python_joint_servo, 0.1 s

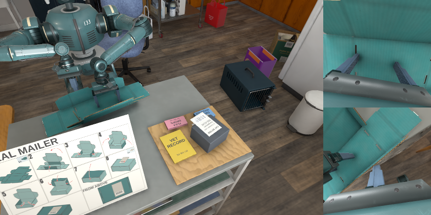R joints 106 36 -101 131 -107 83 -62, 395 -99 67, 43 0 -90, -32 -94 -15, 0. L joints 104 17 -111 92 -87 70 -107, 496 35 16, 19 0 -98, -1 -100 0, 99. Torso joints 257. Base. Camera 1296 -28 757, -63 29 -72, 41 91 0
right.servo_j([1.843, 0.629, -1.756, 2.290, -1.864, 1.449, -1.090])
right.gripper.move(0.000)
left.servo_j([1.820, 0.302, -1.929, 1.613, -1.521, 1.225, -1.861])
left.gripper.move(0.099)
torso.move(0.257)
base.move(0.000, 0.000, 0.000)

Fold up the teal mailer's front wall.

right.servo_j([1.855, 0.681, -1.711, 2.385, -1.785, 1.465, -1.038])
left.servo_j([1.799, 0.311, -1.941, 1.614, -1.526, 1.208, -1.870])
left.gripper.move(0.100)
